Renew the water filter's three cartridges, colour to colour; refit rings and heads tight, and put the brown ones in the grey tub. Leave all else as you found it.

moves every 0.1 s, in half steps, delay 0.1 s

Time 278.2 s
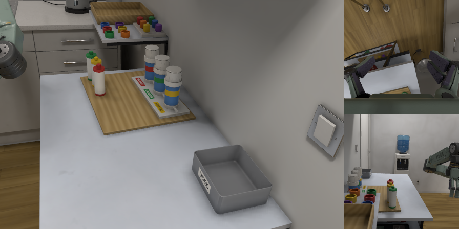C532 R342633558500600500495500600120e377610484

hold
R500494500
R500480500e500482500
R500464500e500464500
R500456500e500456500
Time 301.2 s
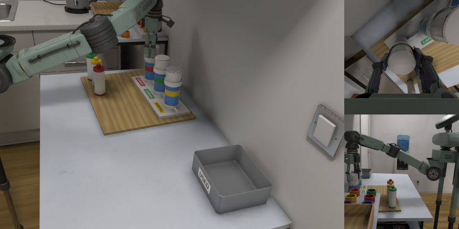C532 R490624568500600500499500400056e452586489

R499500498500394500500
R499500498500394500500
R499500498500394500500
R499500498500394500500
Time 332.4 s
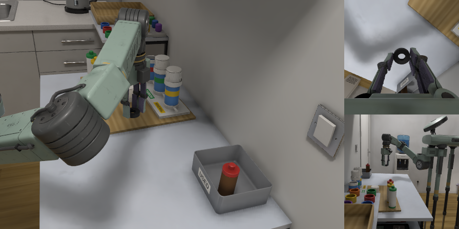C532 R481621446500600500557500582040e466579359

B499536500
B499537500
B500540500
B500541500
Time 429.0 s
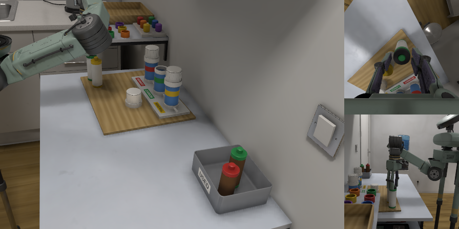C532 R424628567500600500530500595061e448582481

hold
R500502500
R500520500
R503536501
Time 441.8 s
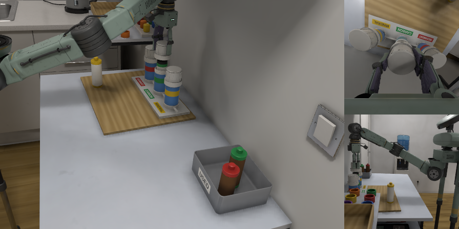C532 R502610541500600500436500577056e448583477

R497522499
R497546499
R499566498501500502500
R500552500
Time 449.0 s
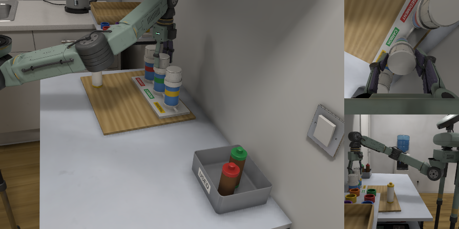C532 R502624541500600500552500585057e451593473

hold
hold
R500500500500508500500
R500500500500544500500
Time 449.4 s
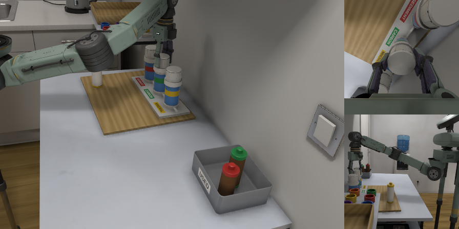C532 R502624541500600500554500584056e451593473

R500500500500584500500
R500500500500604500500
R500500500500610500500
R500500500500610500500
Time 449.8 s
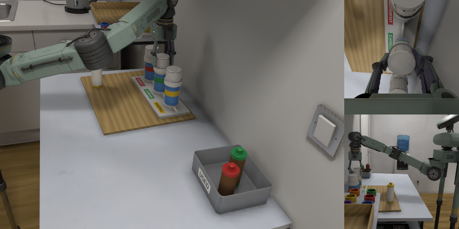C532 R502624541500600500596500528056e450591472

R500500500500608500500
R499500498500608500500
R499500498500606500500
R500500500500608500500
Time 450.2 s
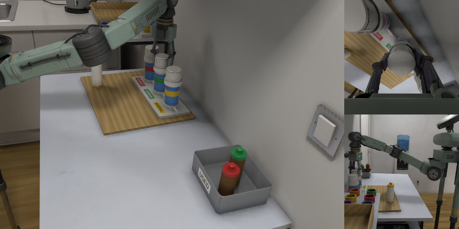C532 R502624541500600500581500441056e449588472

R500500500500608500500
R498500501500608500500
R497500499500608500500
R497500499500608500500
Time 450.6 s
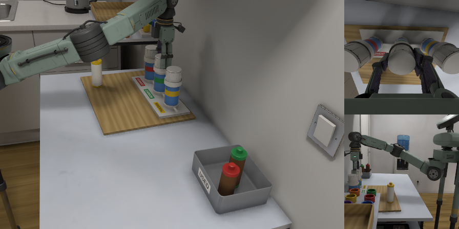C532 R502624541500600500524500403056e448584472

R498500501501610502500
R498500501501606502500
R498500501500608500500
R498500501500606500500e498498501
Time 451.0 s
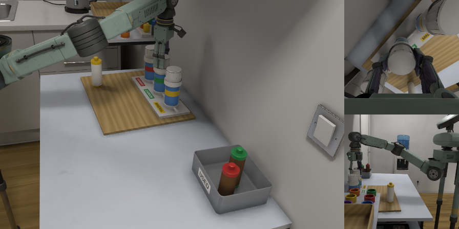C532 R502624541500600500437500422056e446581472

R498500501500608500500e504508498
R498500501500610500500
R498500501500608500500
R498500501500608500500
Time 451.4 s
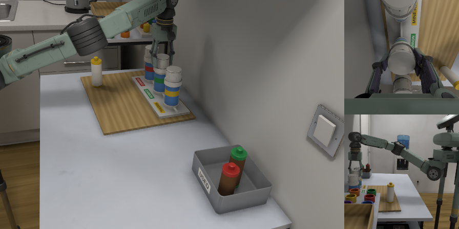C532 R502624541500600500401500483056e446580472

R498500501500598500500
R498500501500564500500
hold
R500500500500504500500
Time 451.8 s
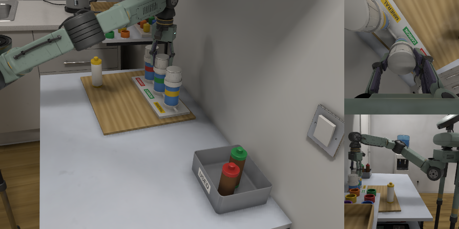C532 R502624541500600500405500530056e444577473

hold
R500500500500500500512
hold
hold
hold
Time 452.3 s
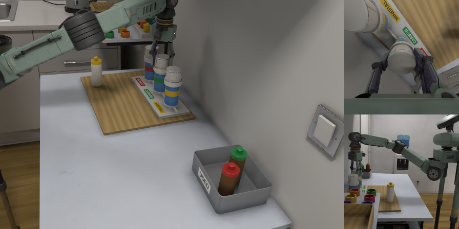C532 R501624541500600500405500531064e444577473

R500500500500492500500
R500500500500454500500
R500500500500414500500
R500500500500394500500
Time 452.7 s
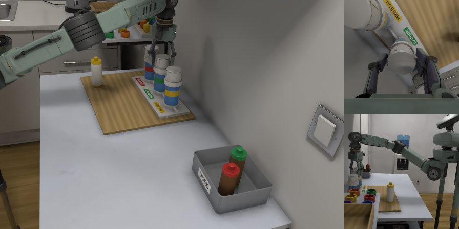C532 R501624541500600500400500508068e445579473

R500500500500392500500
R500500500500390500500
R500500500500392500500
R500500500500394500500
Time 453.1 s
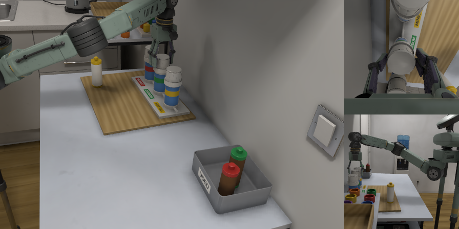C532 R502624541500600500433500426068e447583472

R500500500500392500500
R501500502500392500500
R500500500500394500500
R500502500500392500500
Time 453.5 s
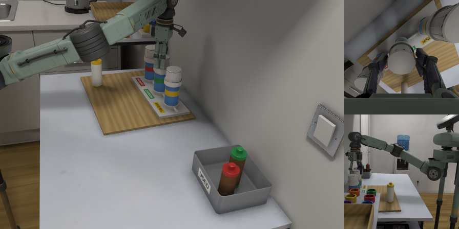C532 R502624541500600500497500400068e449586472

R500500500500392500500
R500500500500394500500
R500500500500392500500
R500500500500390500500
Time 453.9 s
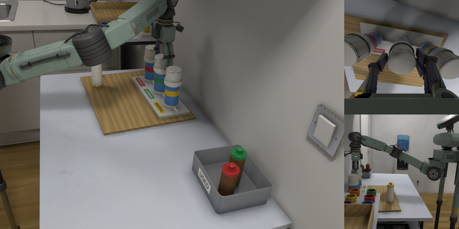C532 R502624541500600500571500430068e450589472

R500500500500392500500
R500500500500392500500
R500500500500394500500
R500500500500394500500
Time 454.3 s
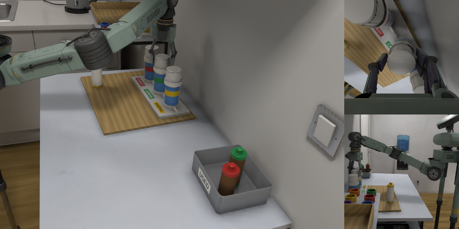C532 R501624541500600500600500504068e451592472

R500502500500394500500e500502500
R500500500500394500500e497494499
R500498500500400500500
R500500500500438500500
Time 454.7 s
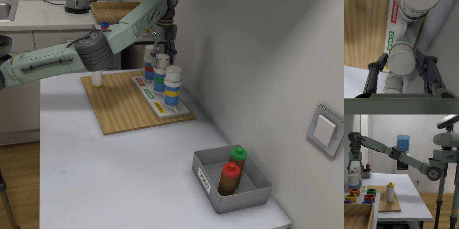C532 R502624541500600500560500580068e451592472

R500502500500478500500
hold
hold
R500500500500502500480
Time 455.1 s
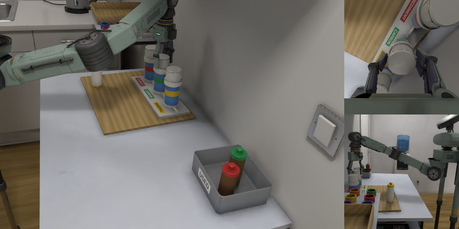C532 R502624541500600500552500585068e451592472

hold
R500500500500500500500
hold
hold
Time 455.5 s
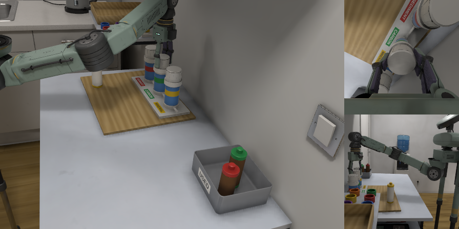C532 R502624541500600500552500585057e451592472

hold
R500500500500508500500
R500500500500544500500
R500500500500584500500
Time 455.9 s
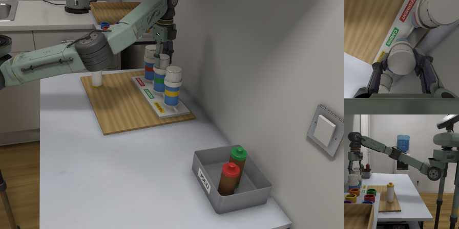C532 R501624541500600500564500577056e451592472

R500500500500604500500
R500500500500610500500
R500500500500608500500
R500500500500610500500
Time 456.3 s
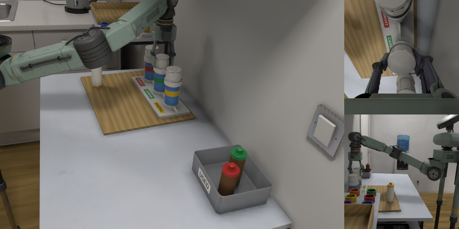C532 R501624541500600500600500498056e450589472

R500500500500608500500
R500500500500608500500
R500500500500610500500
R500500500500608500500
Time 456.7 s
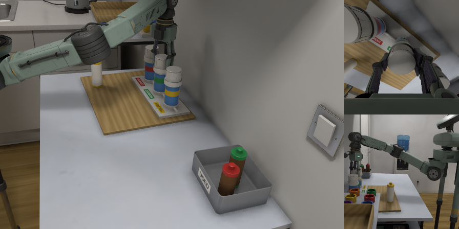C532 R502625541500600500574500433056e448586472

R499500498500606500500
R499500498500606500500
R497500499501608502500
R498500501501606502500
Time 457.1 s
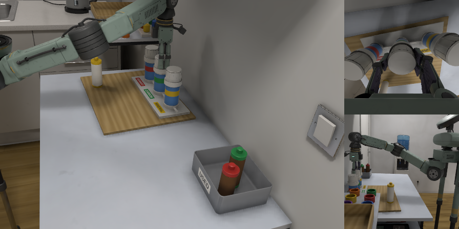C532 R502625541500600500503500400056e447583472

R498500501501608502500e496492502
R497500499501608502500e500502500
R497500499500606500500
R497500499500608500500e500500500
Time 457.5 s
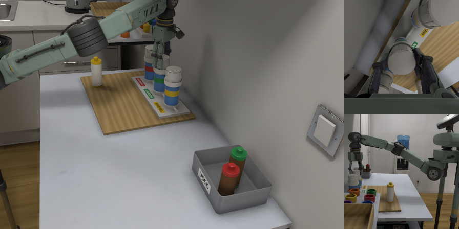C532 R502625541500600500430500429056e446581472

R498500501500610500500e504506500
R498500501501608502500
R498500501500608500500
R498500501500600500500
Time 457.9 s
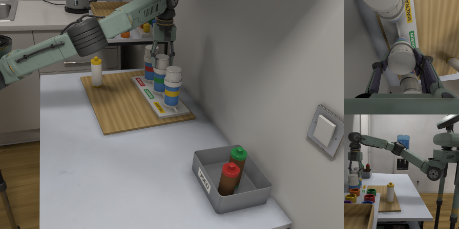C532 R502625541500600500400500503056e446580472

R498500501500564500500
hold
hold
hold
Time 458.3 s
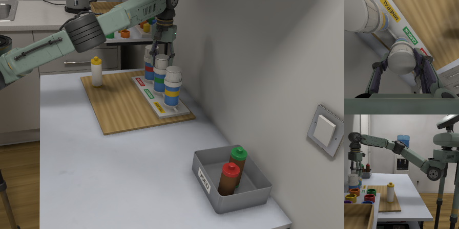C532 R502625541500600500405500531056e445579473

R498500501500500500512
hold
hold
hold
hold
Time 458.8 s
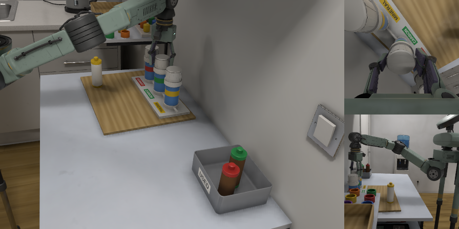C532 R501625541500600500405500531068e445579473

hold
R500500500500474500500
R500500500500432500500
R500500500500402500500
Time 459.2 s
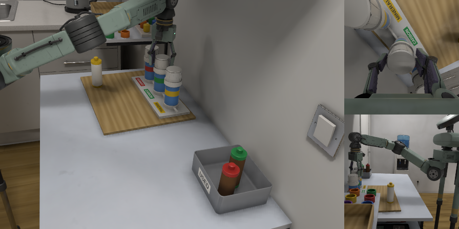C532 R501625541500600500400500497068e445580472

R500500500500394500500
R500500500500392500500
R500500500500394500500
R500500500500392500500
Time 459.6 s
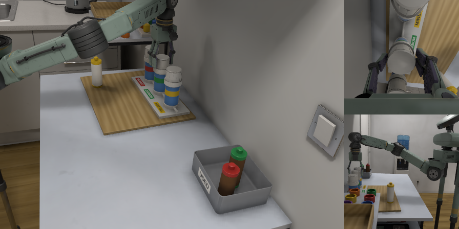C532 R501625541500600500425500433068e447584472

R500500500500392500500
R500500500500392500500
R500502500500390500500
R500500500500392500500
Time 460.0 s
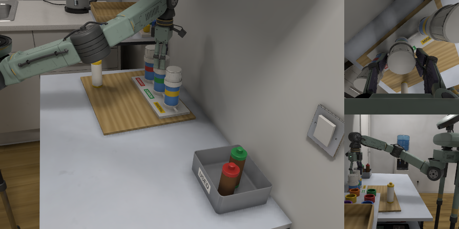C532 R501625541500600500497500400068e449587472

R500500500500392500500
R500500500500394500500
R500500500500392500500
R500500500500392500500
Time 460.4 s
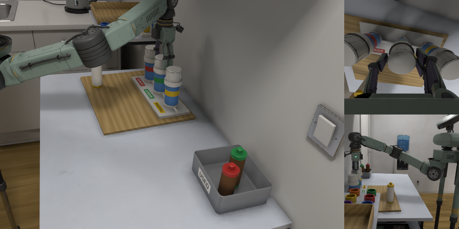C532 R501625541500600500571500429068e450590472

R500500500500392500500
R500500500500392500500
R500500500500392500500
R500502500500392500500
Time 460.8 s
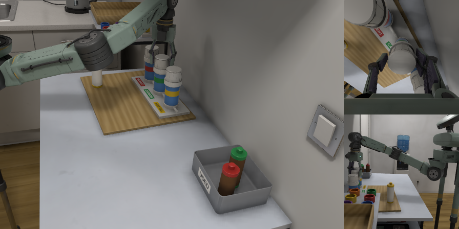C532 R501625541500600500599500513068e451592472

R500502500500390500500e497494497
R500500500500394500500
R500498500500392500500
R500500500500418500500
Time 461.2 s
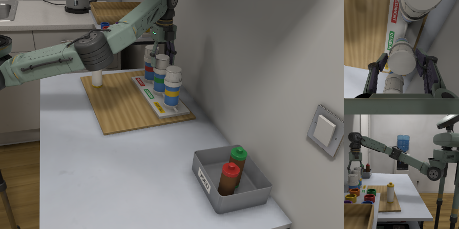C532 R501625541500600500566500575068e451592472

R500500500500460500500
hold
R500500500
hold
R500500500500500500480
hold
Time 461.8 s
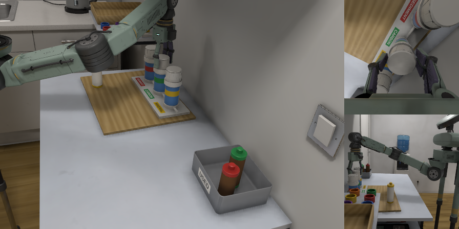C532 R501625541500600500552500585068e451593472

hold
hold
hold
hold
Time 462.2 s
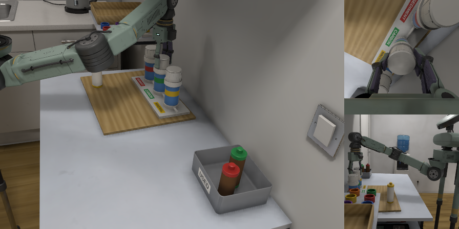C532 R501625541500600500552500585057e451593472

hold
hold
R500500500500524500500
R500500500500568500500
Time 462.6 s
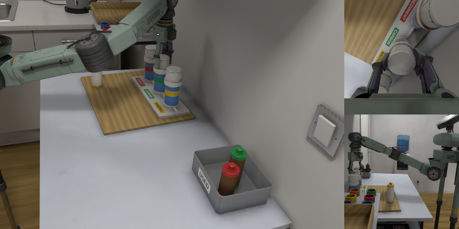C532 R501625541500600500558500582057e451593472

R500500500500598500500
R500500500500604500500
R500500500500608500500
R500500500500608500500
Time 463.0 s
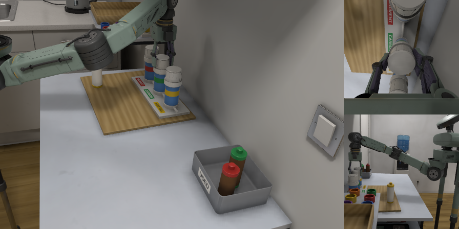C532 R502625542500600500596500529057e450590472

R500500500500608500500
R500500500500606500500
R500500500500606500500
R500500500500606500500
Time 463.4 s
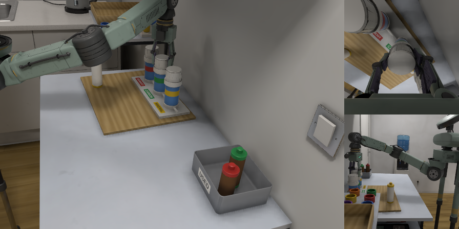C532 R502625542500600500581500442057e449587472

R499500498500606500500
R499500498500610500500
R500500500501608502500
R500500500501606502500
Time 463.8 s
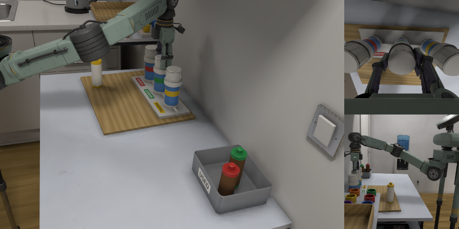C532 R502625541500600500514500401057e448584472

R498500501500606500500
R498500501500606500500
R498500501500608500500e499500498
R498500501500608500500
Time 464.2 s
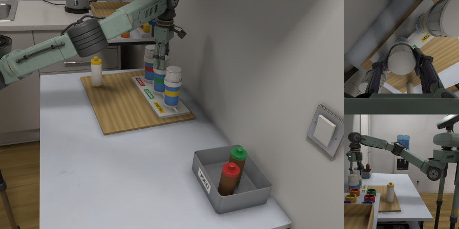C532 R502625541500600500447500415057e446582472

R498500501500608500500e497496499
R498500501500606500500e504506498
R498500501500608500500
R498500501500606500500
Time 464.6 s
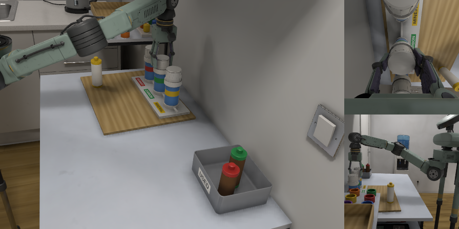C532 R502625541500600500402500480057e446581472

R498500501500586500500
R500500500500546500500
hold
R498500501501506502500
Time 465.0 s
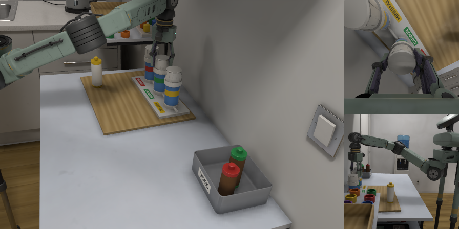C532 R502625541500600500404500528057e445579472

hold
R498500501500504500500
hold
hold
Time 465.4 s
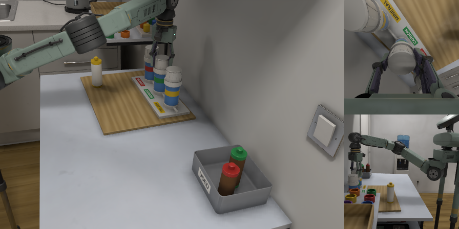C532 R502625541500600500404500529056e445579472

R498500501500502500526
hold
hold
hold
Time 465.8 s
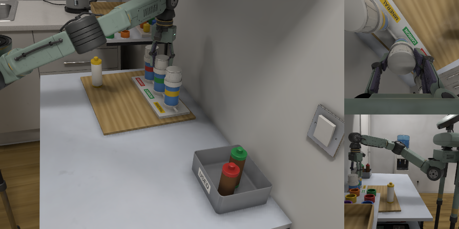C532 R501625541500600500405500530068e445579472

R502500499
hold
R500498500
R500480500
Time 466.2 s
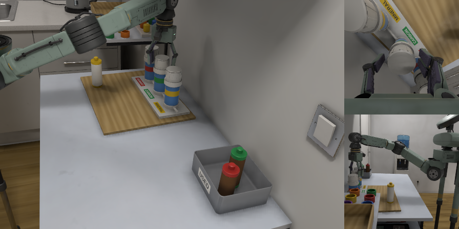C532 R501625541500600500405500530082e445579472

R500462500
R500450500500502500500
R502450495
R509456481500506500500
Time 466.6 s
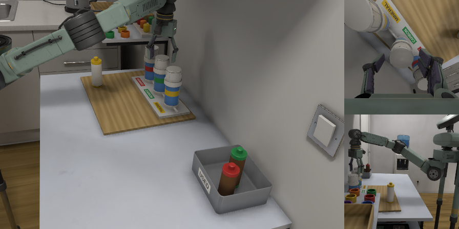C532 R502615541500600500405500531082e444576475

R515472465500508500500
R525484441500512500500
R535490424500516500500
R539500418500516500500
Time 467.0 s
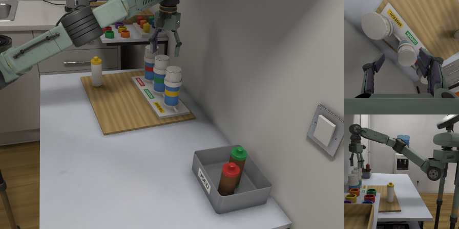C532 R506611531500600500408500538082e442575471

R537508423500514500500
R528512438500512500500
R518512460500508500500
R509512481
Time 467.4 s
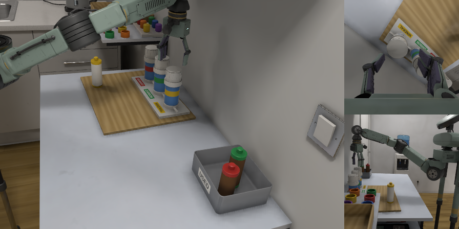C532 R513613516500600501412499548082e442576465

R504508494
R500504500
hold
hold
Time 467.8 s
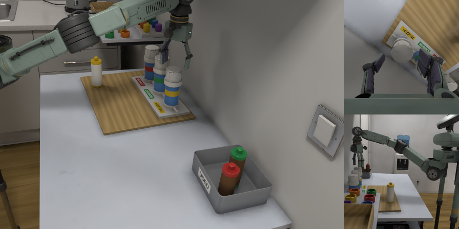C532 R513614515500600500412500548082e442577465

hold
R498518501500502500500
R496538500
R497546499498502501500
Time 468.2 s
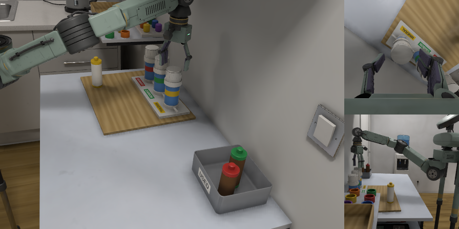C532 R513619515500600500413500549082e442578463

R498540501500502500500
R498532501500504500500
R499520498
R500510500
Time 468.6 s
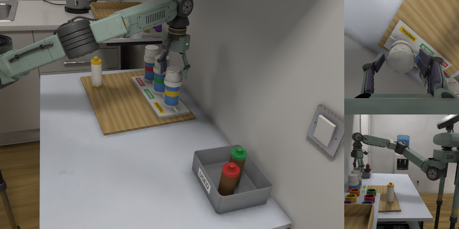C532 R513625515500600500414500550082e443580460

hold
hold
hold
R500500500500500500466
hold
